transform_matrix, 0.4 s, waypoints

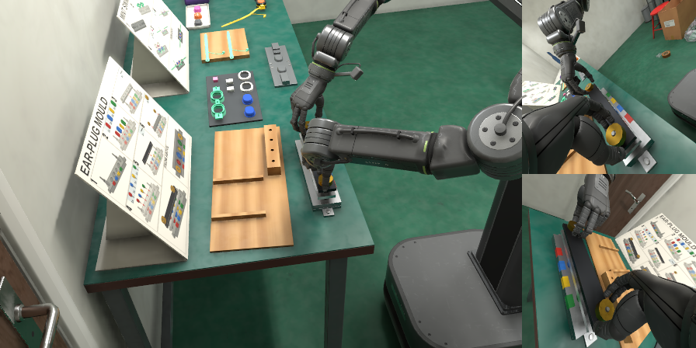R 489 -100 80, 0 -2 -100, 83 56 -1, 38, tips 13 14 104, 20 65 105, 5 65 105, -8 34 56, -18 33 50. L 496 96 79, 0 0 -100, 12 99 0, 39, tips 13 -13 105, 20 -65 106, 5 -64 106, -8 -34 55, -18 -33 50. Base. Camera 678 887 812, -4 -75 -66, -99 12 -7
right matrix: -0.563 0.827 0.001 0.489 0.827 0.563 -0.016 -0.100 -0.013 -0.008 -1.000 0.080; gripper: 0.038; thumb: 0.013 0.014 0.104; index: 0.020 0.065 0.105; middle: 0.005 0.065 0.105; ring: -0.008 0.034 0.056; little: -0.018 0.033 0.050
left matrix: -0.993 0.117 0.001 0.496 0.117 0.993 -0.002 0.096 -0.001 -0.002 -1.000 0.079; gripper: 0.039; thumb: 0.013 -0.013 0.105; index: 0.020 -0.065 0.106; middle: 0.005 -0.064 0.106; ring: -0.008 -0.034 0.055; little: -0.018 -0.033 0.050
base: 0.000 0.000 0.000

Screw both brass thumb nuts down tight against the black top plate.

right matrix: -0.812 0.584 0.007 0.489 0.584 0.812 -0.007 -0.102 -0.010 -0.002 -1.000 0.081; ring: -0.008 0.034 0.055; little: -0.017 0.033 0.050
left matrix: -0.993 0.117 0.000 0.496 0.117 0.993 -0.003 0.096 -0.001 -0.003 -1.000 0.079; thumb: 0.012 -0.013 0.105; index: 0.020 -0.065 0.105; little: -0.017 -0.033 0.049
base: 0.000 0.000 0.001
